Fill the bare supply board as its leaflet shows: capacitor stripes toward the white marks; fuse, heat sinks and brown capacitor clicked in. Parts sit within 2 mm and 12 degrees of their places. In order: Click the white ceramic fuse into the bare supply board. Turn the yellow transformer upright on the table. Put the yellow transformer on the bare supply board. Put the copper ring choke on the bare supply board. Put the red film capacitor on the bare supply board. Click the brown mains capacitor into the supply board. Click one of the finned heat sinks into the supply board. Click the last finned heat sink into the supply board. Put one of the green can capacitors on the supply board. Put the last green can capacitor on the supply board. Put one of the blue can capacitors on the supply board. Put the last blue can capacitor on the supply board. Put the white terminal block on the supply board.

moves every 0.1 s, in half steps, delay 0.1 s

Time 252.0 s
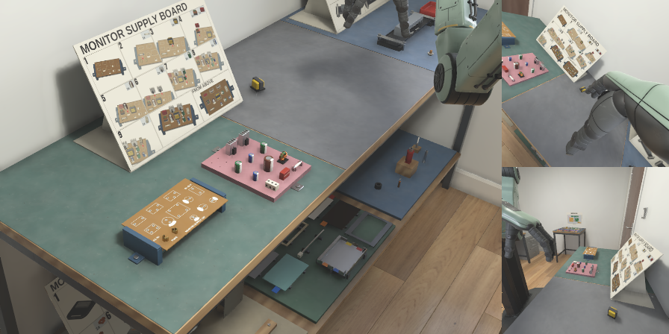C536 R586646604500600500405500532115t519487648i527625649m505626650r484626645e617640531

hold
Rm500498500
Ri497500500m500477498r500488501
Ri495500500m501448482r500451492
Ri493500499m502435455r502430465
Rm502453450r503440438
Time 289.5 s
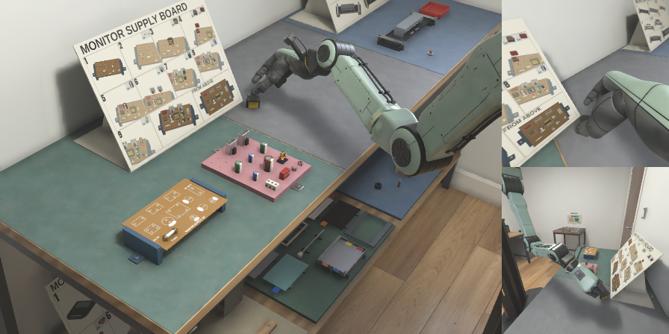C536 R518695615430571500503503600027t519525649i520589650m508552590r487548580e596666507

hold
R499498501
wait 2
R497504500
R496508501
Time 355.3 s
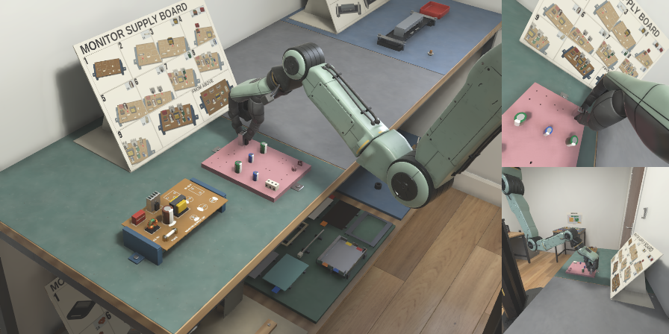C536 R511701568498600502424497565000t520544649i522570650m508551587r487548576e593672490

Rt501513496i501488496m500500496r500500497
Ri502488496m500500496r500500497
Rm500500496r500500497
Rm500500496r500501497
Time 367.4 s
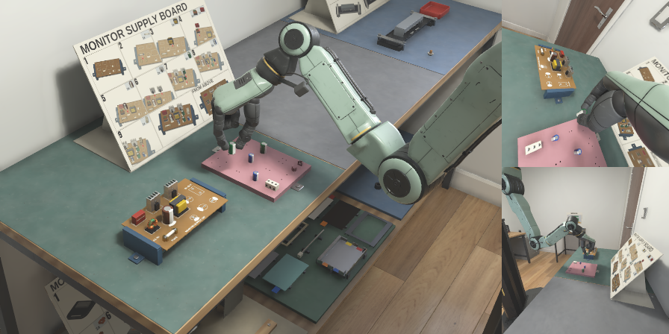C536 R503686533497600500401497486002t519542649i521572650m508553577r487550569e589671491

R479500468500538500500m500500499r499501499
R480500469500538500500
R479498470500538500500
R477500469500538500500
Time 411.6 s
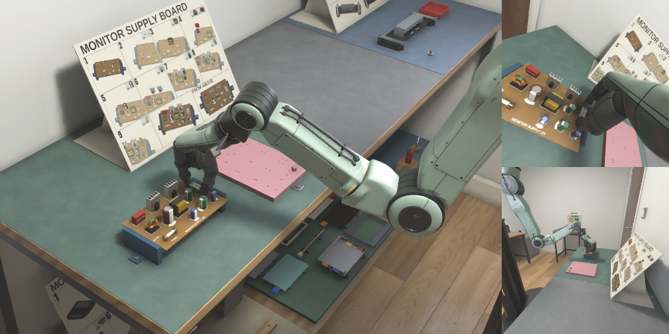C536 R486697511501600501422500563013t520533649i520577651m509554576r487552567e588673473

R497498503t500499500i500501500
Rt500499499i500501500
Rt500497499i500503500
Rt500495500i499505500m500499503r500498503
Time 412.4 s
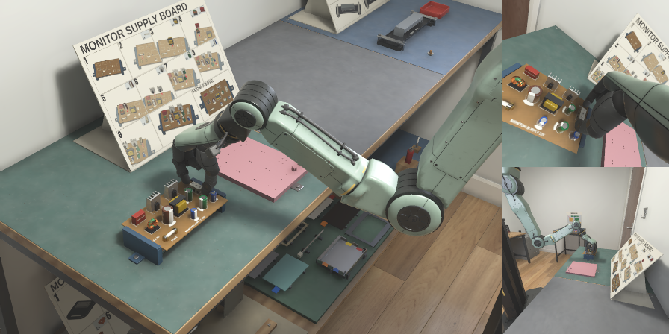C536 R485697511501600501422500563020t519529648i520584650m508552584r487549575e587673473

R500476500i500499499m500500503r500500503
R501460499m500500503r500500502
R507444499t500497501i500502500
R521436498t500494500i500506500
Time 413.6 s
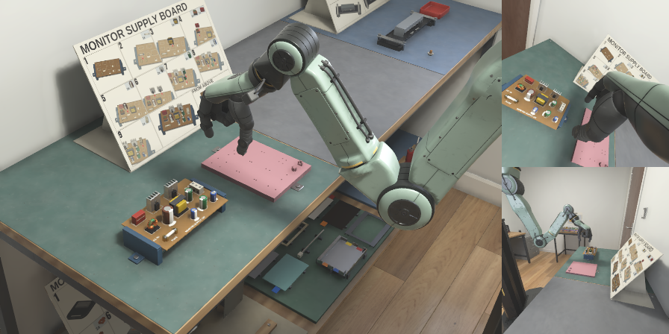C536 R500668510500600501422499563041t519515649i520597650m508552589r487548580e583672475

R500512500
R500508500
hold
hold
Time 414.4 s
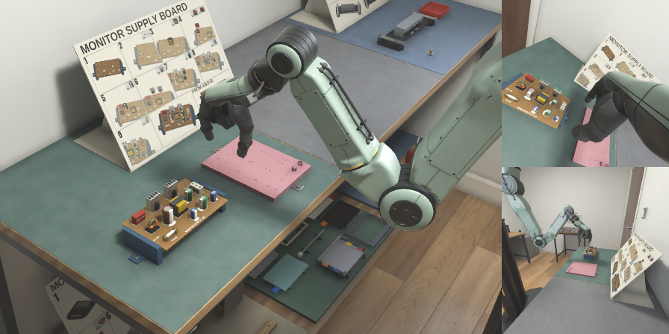C536 R500669510501600501422500563041t519515649i520597650m508552589r487548580e584672475

hold
hold
hold
hold
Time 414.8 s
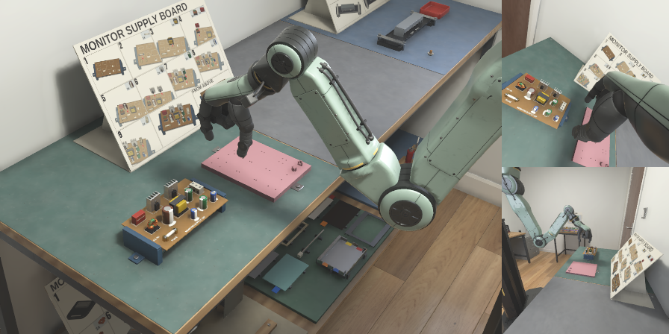C536 R500669510501600501422500563041t519515649i520597650m508552589r487548580e584672475

done
